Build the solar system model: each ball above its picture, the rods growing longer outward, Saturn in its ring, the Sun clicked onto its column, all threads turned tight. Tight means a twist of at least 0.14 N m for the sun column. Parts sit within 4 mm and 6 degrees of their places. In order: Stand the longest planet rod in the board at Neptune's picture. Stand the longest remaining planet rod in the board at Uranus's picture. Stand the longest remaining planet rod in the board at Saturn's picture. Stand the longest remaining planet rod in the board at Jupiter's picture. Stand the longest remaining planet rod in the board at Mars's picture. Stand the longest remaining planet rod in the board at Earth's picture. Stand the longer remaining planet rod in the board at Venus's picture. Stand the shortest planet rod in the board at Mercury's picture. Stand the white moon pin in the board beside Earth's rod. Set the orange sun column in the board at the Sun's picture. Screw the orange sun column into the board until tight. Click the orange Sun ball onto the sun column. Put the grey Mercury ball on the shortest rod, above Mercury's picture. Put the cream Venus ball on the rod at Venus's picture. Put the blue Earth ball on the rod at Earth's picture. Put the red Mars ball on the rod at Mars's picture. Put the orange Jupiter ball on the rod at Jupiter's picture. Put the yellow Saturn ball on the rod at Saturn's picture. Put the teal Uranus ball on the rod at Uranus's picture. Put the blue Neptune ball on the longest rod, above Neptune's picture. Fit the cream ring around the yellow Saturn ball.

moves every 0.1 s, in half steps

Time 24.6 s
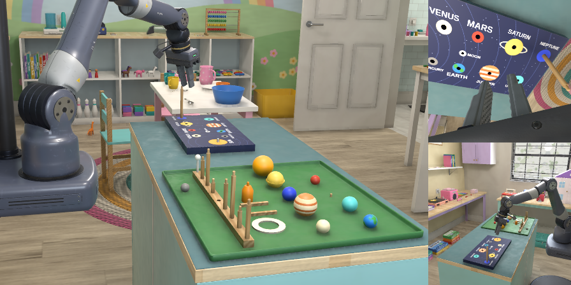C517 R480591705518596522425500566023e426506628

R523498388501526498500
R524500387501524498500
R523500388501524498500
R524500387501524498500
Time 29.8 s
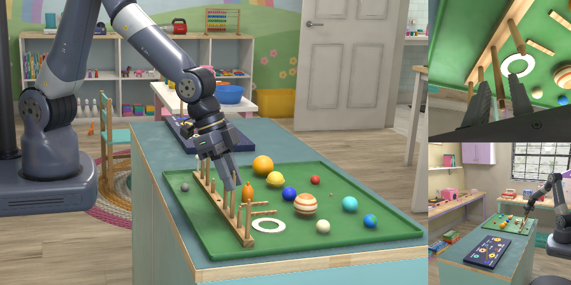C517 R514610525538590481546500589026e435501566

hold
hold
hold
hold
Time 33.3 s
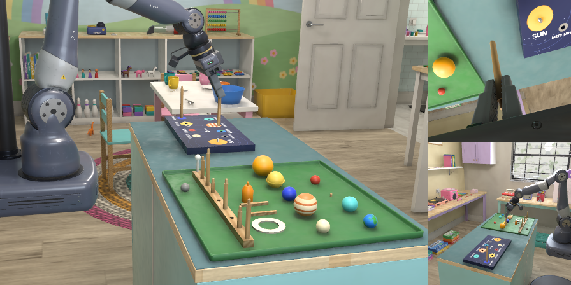C517 R507585641541590513469500595009e417494596

R491514609500478500500
R491514609502478501500
R490516608503478499500
R490516608503478499500
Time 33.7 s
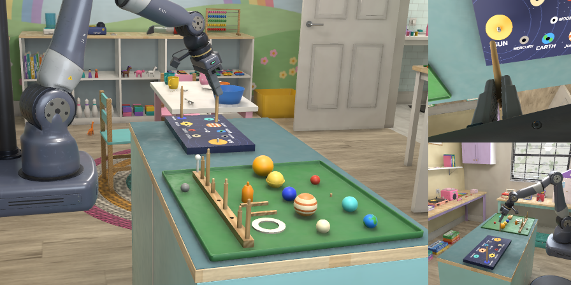C517 R505588665538591519454500589009e424497606

R490514608500478500500
R490514608500478500500
R490516608502478501500
R490516608503478499500
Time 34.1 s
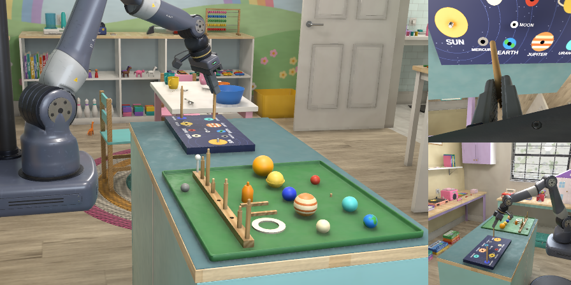C517 R503591686535591524442500581009e430504619

R490514608501478498500
R488514607500480500500
R488514607502478501500
R487514604503476499500
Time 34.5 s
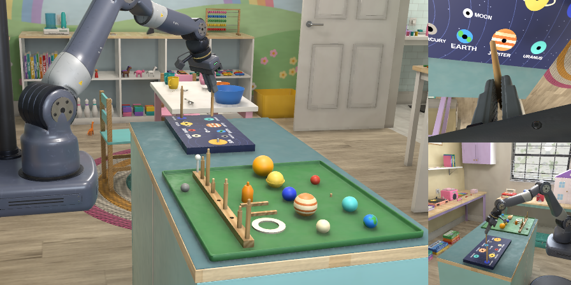C517 R501596714529591530428500569009e435514633

R489512591503472499500
R491512580500470500500
R493516577500480500500
R491520573
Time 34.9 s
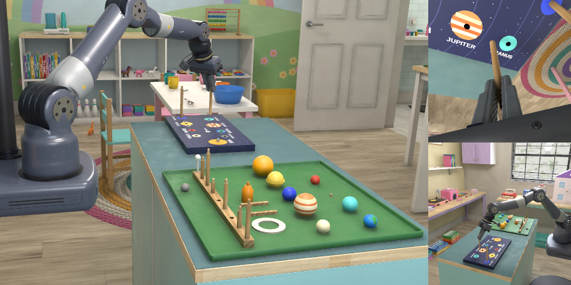C517 R500598731523591535417500555009e439527644

R494522553
R496518531
R498508511
hold
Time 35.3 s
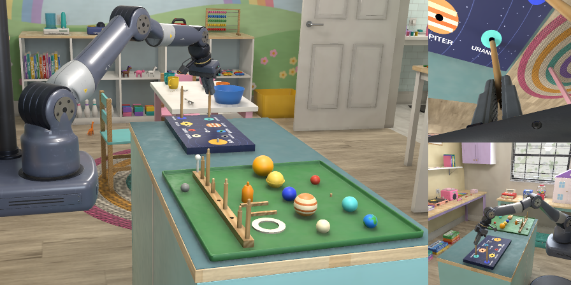C517 R499603741523591535416500554009e440535650

R499498497
hold
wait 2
R499498494
R499496494
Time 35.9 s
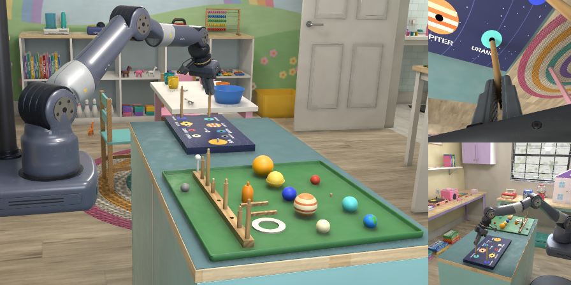C517 R499604741523591535416500554009e440535650

R499496494
hold
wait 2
R498500499
R498504499
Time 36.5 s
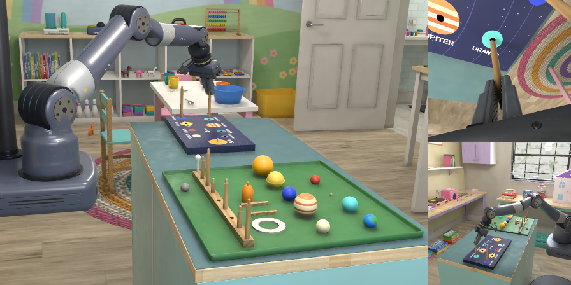C517 R499604741523591535416500554009e440534650

R498508499
R498508499
R498506499
R499506497
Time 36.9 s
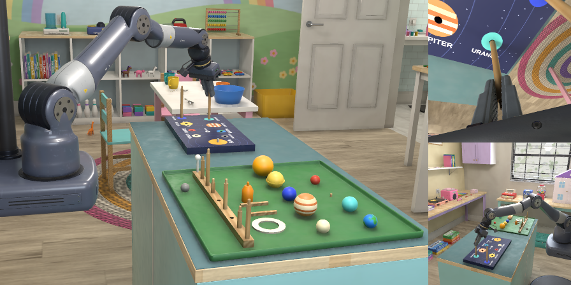C517 R499605741523591535416500554009e440535651

R499508497
R499508497
R499506497
R499506497
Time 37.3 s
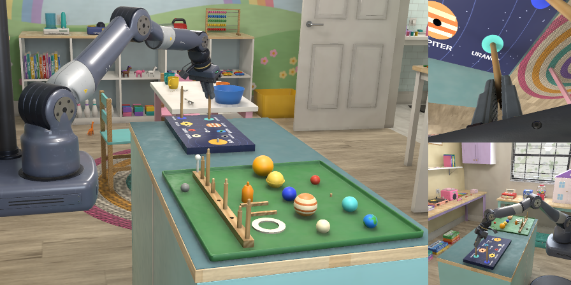C517 R499607741523591535416500554009e440535651

R499506497
R498506499
R498504499
hold
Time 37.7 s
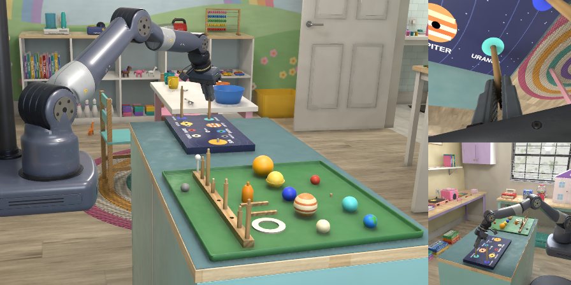C517 R499609741523591535416500554009e441536651

hold
R499496497501500498514
hold
hold
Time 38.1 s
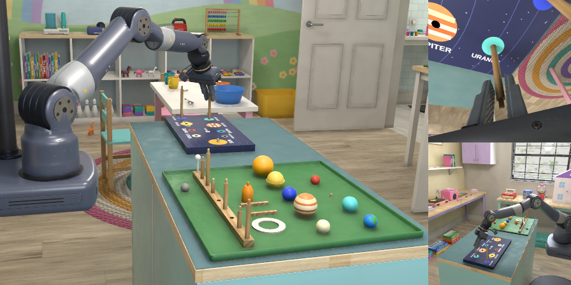C517 R499609741524590536416500554021e440536651

hold
hold
R499490497
R499478497
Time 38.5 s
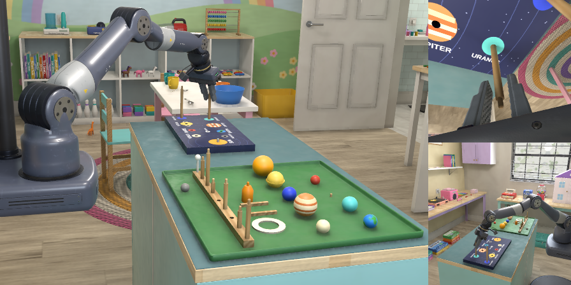C517 R499609741524590536416500554023e440536651

R499464497
R497454493
R499448476
R500448452
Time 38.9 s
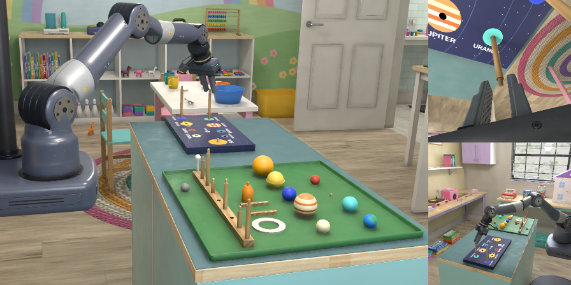C517 R499600739524590536416500554023e439531648

R500460426499502502500
R499474409499506502500
R502486406495518504500
R501494410493528507500
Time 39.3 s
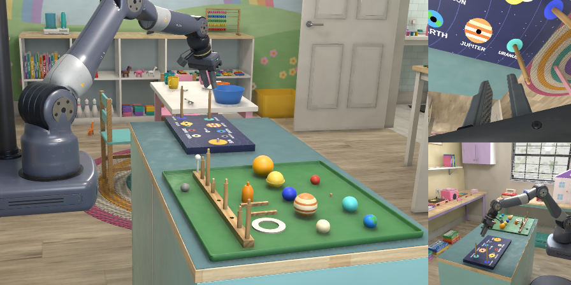C517 R499594724524591534418500558023e436517637

R503498404493530507500
R503500392494528506500
R502500387494524506500
R500500386494522506500
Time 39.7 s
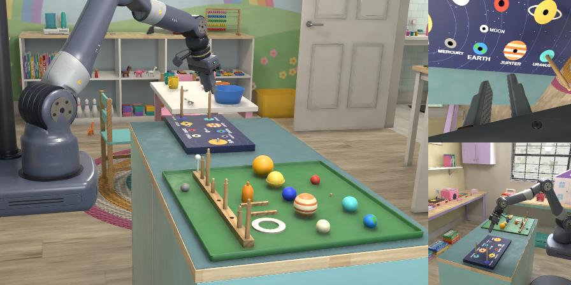C517 R499594699526594524434499575023e433508626

R501500384494522506500
R502502387495522504500
R502502387495522504500
R501502384496520507500
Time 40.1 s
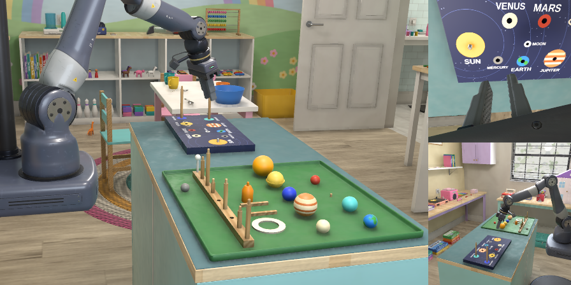C517 R499595675526595516447500585023e429501614

R501502384496520507500
R502502387496522507500
R501502388496522507500
R502502387497522505503
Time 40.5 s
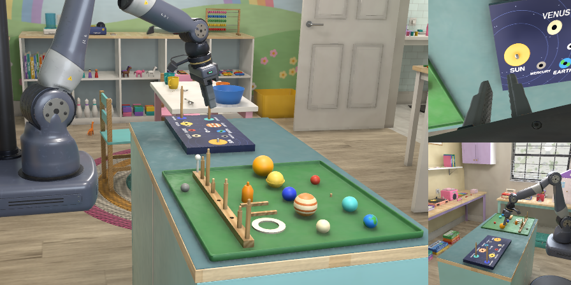C517 R499595650523597510461500592023e425497603

R500502386497522505500
R501500388497520508500
R501500388497520508500
R500502386497522505500
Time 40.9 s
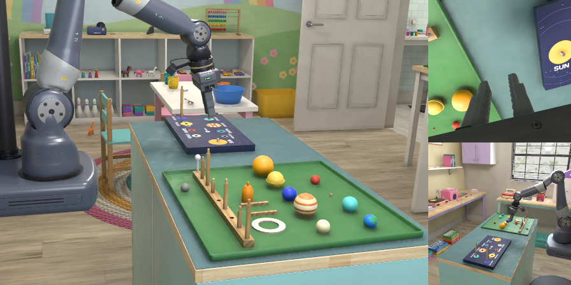C517 R499596626519598506476499597026e421494595

R499502387497522505500
R500502386497522508500
R502502387497522508500
R501504388498522506500
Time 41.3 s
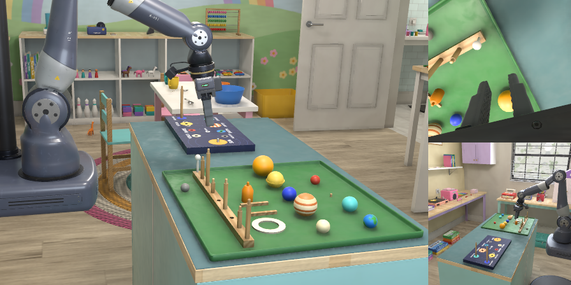C517 R499596605516599502491499600026e420493589

R499504402499526509500
R499504413499530509500
R501508417498520506500
R502512420499508502500
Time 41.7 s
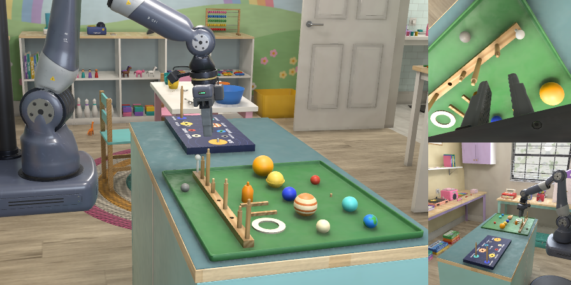C517 R499598582510600500511499599026e422494584

R502516439
R500516467
R500512486
hold
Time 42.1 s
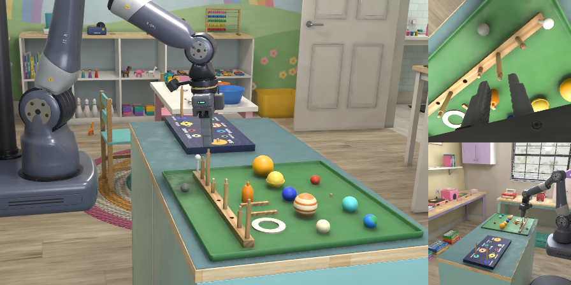C517 R499601573510600500512499599026e424495582

hold
hold
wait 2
R501500503
hold
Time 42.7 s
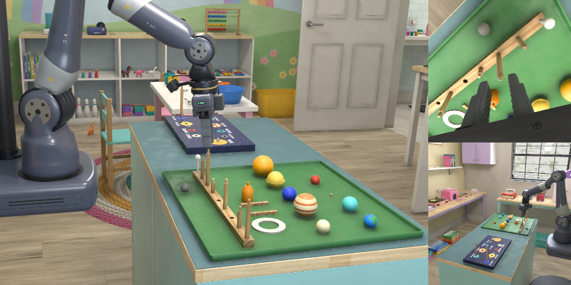C517 R499601573510600499512500599026e424495582

hold
hold
R500512500
R500526500
R500538500
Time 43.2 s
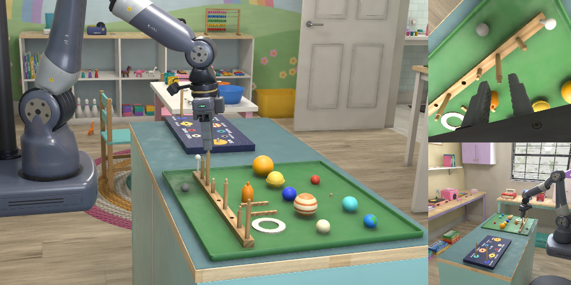C517 R499604574510600499512500599026e426495582

R500542500
R497536501
R497528501
R500516500
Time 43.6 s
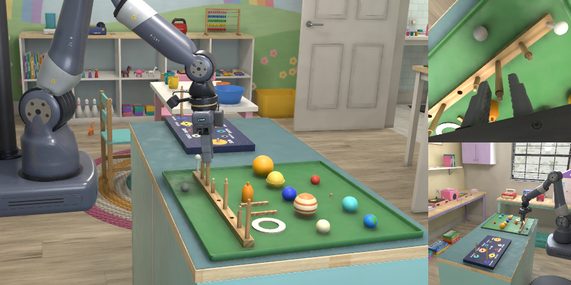C517 R499612574510600499512500599026e431497581

R500508500
hold
R498500499
R498500499500500500474
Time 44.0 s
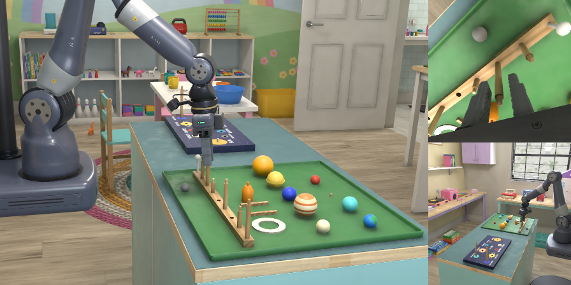C517 R499613574510600499512500599026e432497581

hold
hold
hold
hold
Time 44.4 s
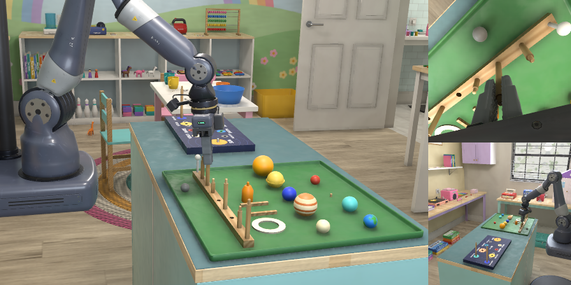C517 R499613574510600499512500599009e432497581

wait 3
R500490500
R500478500
R498464499
R499454502
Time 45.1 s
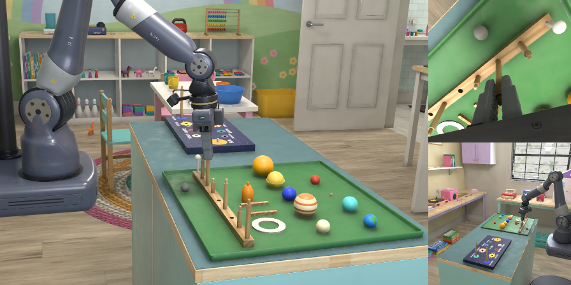C517 R499610574510600499512500599009e429496581

R498440506
R496430517
R492426542
R489430569
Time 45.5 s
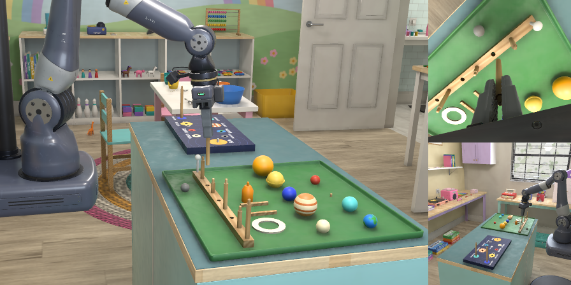C517 R498595578510600499512500599009e420493583

R487446587
R485466593502498501500
R486480591502488501500
R488490585502478501500
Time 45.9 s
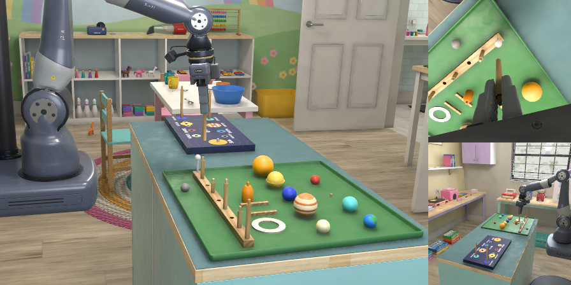C517 R496586598510600499508500600009e414492587

R487496582500472500500
R487500582500468500500
R485502588502466501500
R485506593502466501500
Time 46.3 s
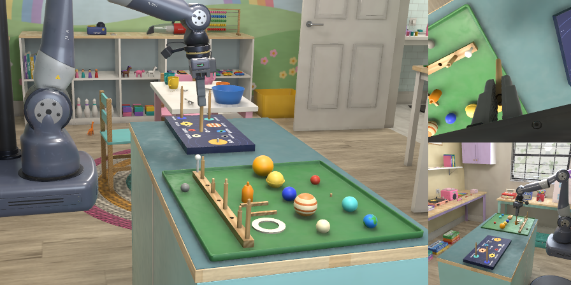C517 R493586616509600501485500599009e415493591

R483508599503466499500
R483512603503468499500
R485514604500472500500
R484516602500474500500
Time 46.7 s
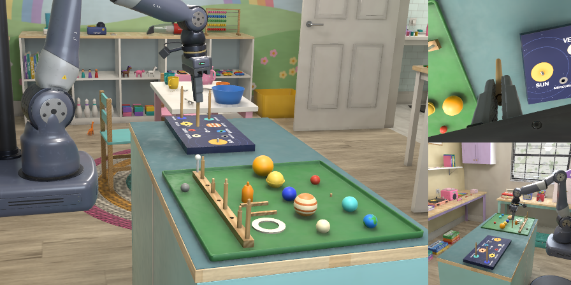C517 R490588639509600503462500593009e419494597

R483516603502476501500
R483516603503476499500
R484518602503476499500
R482518601502478501500
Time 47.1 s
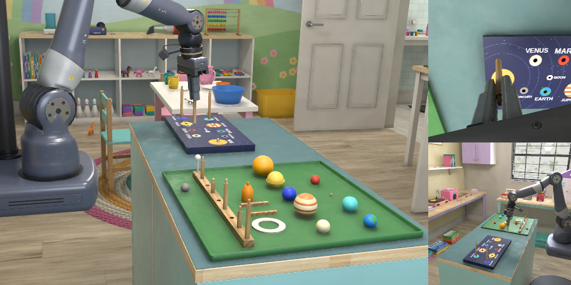C517 R487592662508600505445500584009e425498608

R482516601500478500500
R483516603501476498500
R484516602503476499500
R483516599502478501500
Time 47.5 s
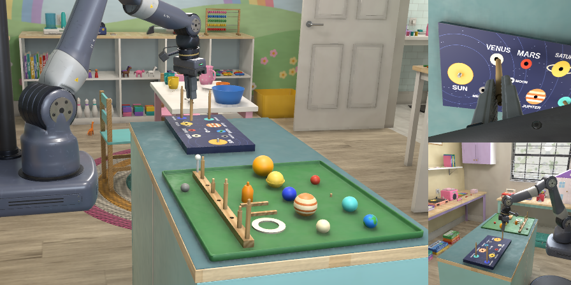C517 R484596685507600506432500573009e429504621

R483516599500476500500
R483518599501474498500
R485516586503470499500
R486514572502470501500
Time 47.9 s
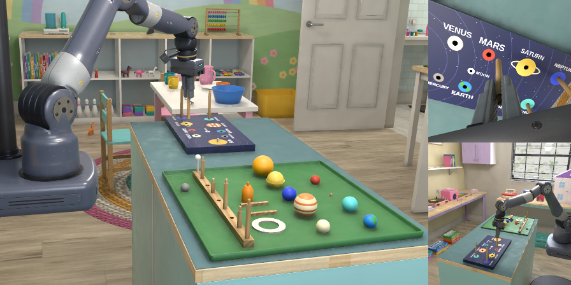C517 R481600706506600508419500558009e432514635

R489516569500480500500
R487522568
R492522549
R494520527
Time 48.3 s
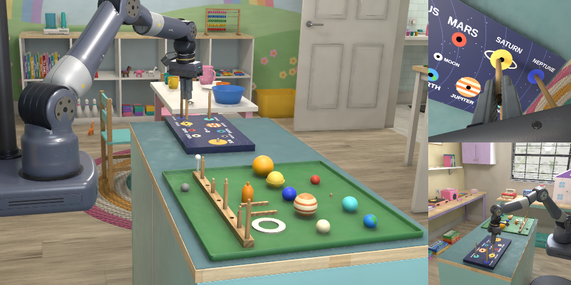C517 R478605720505600507414500551009e434524645

R499510509
R499502502
hold
hold
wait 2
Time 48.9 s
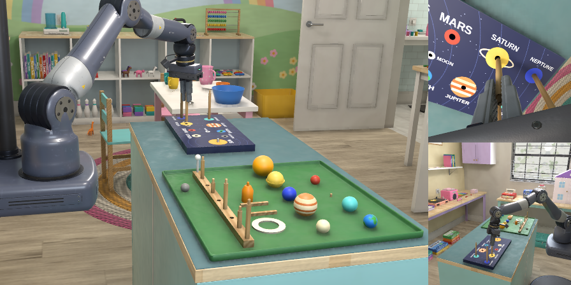C517 R478606721505600508414500551009e434525646

R499496494
hold
hold
hold
R499500497
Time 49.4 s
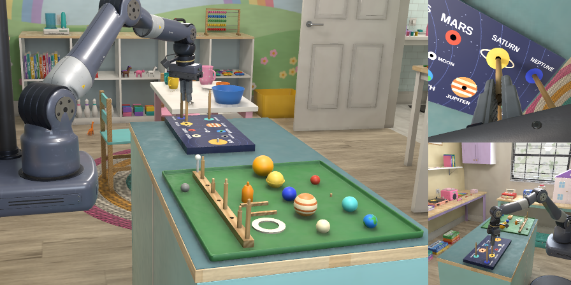C517 R478606721505600508414500551009e434525646

R499502497
R499504497
R499504497
R499506497
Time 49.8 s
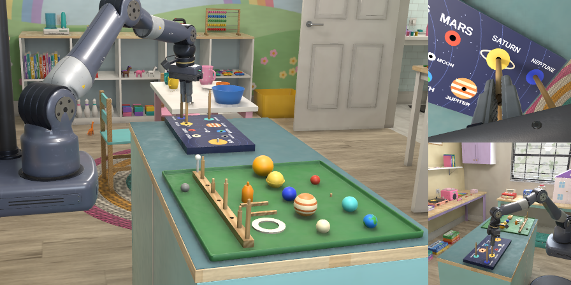C517 R478607721505600508414500551009e434525646

R498508499
R498508499
R498506496
R499506497
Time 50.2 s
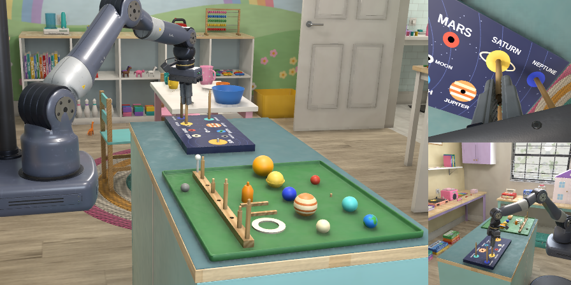C517 R478609721505600508414500551009e434525646

R499508497
R499508497
R498506499
R498506499
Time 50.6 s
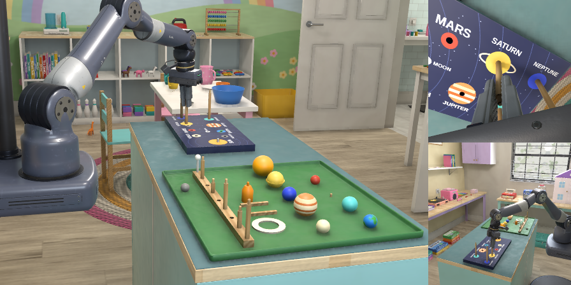C517 R478611721505600508414500551009e434526647

R498506499
R499504497
hold
hold
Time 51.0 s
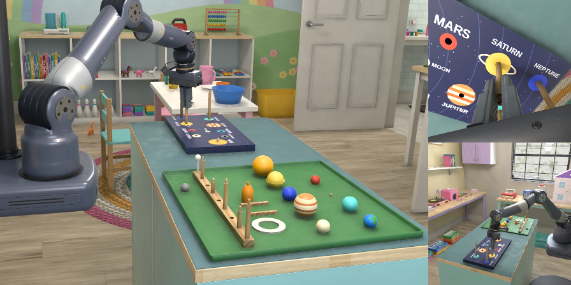C517 R478612721505600508414500551009e435526647

hold
R499498497502500501514
hold
hold
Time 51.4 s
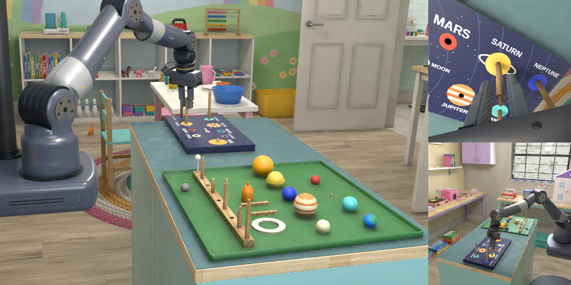C517 R478612721504600509414499551023e435526647

hold
hold
R498488499
R498478499
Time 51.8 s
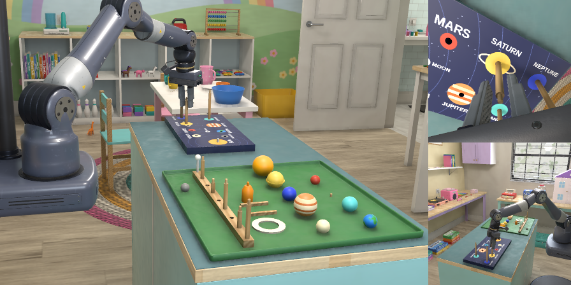C517 R478611721504600509414499551023e435526647

R499464497
R500456493
R504448476
R509450453
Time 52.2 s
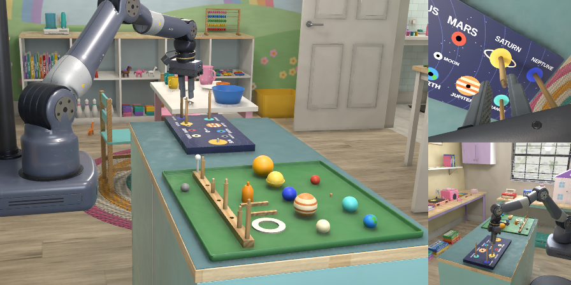C517 R479602718504600509414499551023e434522644

R516460424
R518474407500504500500
R517486415500516500500
R515492426500528500500
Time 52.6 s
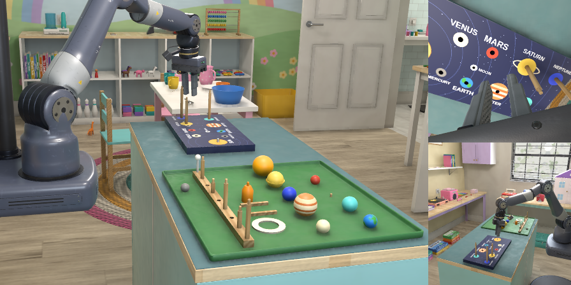C517 R482597700505599509418499558023e432512632

R515496422498532499500
R519498405499532497500
R521498394501528498500
R522500393500524500500
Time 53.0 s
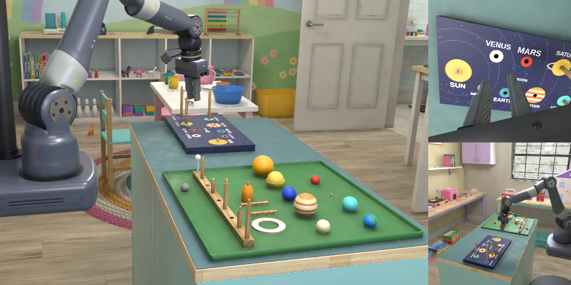C517 R486597680508599508433500574023e430504620

R523500391500524500500
R523500391500524500500
R521500390500522500500
R521502390498522499500
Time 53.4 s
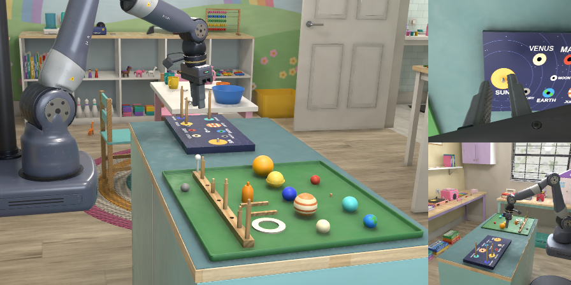C517 R490597659509599507445499584023e427499608

R523500391498524499500
R524500389500524500500
R523500391500522500500
R523500391498522499500
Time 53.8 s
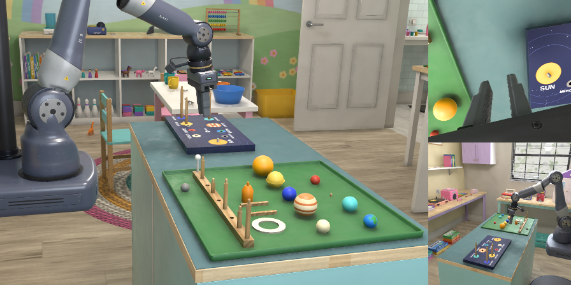C517 R496598632510599505463499593023e425496599

R521502390498524499500
R520502392498524499500
R521502390498524499500
R523500391499524497500
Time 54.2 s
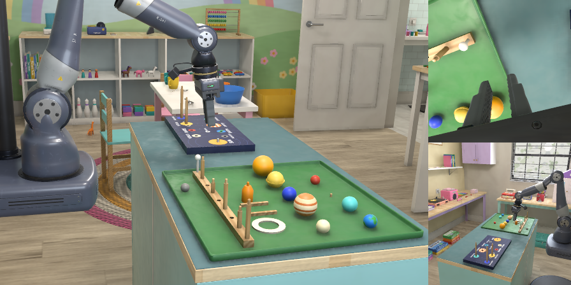C517 R500598609511599503480500598023e424495592

R523500391501522498500
R521500390500522500503
R521502390498524499500
R523502391498524499500
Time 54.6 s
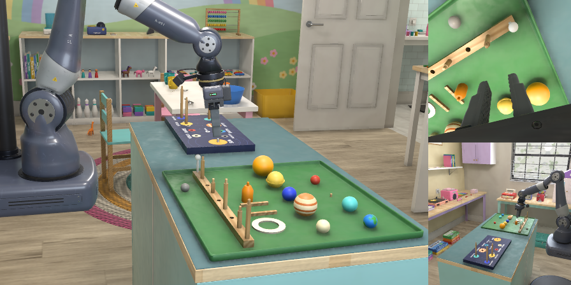C517 R504599585513599501498499600026e425495585

R523500391498522499500
R521502390498524499500
R521502390498524499500
R522502393497522501500
